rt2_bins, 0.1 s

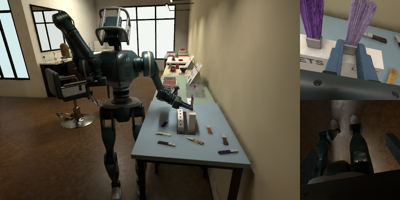R 259 -127 260, 0 0 -100, 0 -100 0, 110. L 300 457 157, 27 88 -38, 96 -29 1, 21. Base. Camera 1306 48 619, -92 13 -36, 15 99 -2

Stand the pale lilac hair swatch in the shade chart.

0 128 128 128 128 128 128 0 128 128 127 128 128 128 232 128 128 128
